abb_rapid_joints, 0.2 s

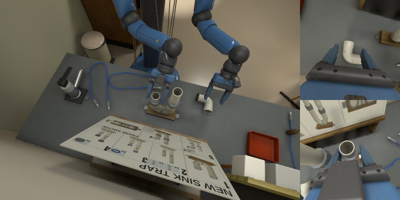R joints -35 16 96 -43 -84 55, 599 -38 151, 69 -35 -63, -44 -90 0, 59. L joints 13 9 101 21 -81 150, 593 254 87, 53 -25 -81, -34 -94 6, 69. Torso joints 732. Base. Camera 850 -79 767, -37 3 -93, 6 100 0
T_ROB_R: MoveAbsJ [-34.9,16.0,96.0,-43.1,-83.9,54.6], vmax, fine, tool0;
T_ROB_R: g_MoveTo 59.2;
T_ROB_L: MoveAbsJ [13.2,9.3,100.8,21.4,-81.5,150.0], vmax, fine, tool0;
T_ROB_L: g_MoveTo 69.2;
Set_torso [732.2];
Set_base [0.0,0.0,0.0];

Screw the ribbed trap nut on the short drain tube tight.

T_ROB_R: MoveAbsJ [-34.9,16.1,95.8,-43.1,-83.9,54.7], vmax, fine, tool0;
Set_base [0.1,0.1,0.0];
